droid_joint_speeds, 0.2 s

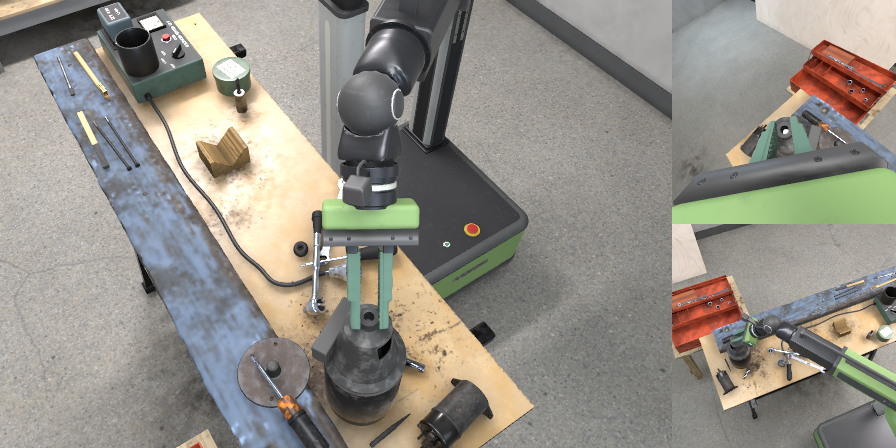R joints 55 161 18 -53 151, 587 -643 265, 55 -34 -76, -53 -85 0, 22. Torso joints 761. Camera 842 -859 916, -49 32 -81, 54 84 0

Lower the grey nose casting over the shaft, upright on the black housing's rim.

[0.00, 0.002, 0.00, 0.00, 0.00, 1.00, -0.021]
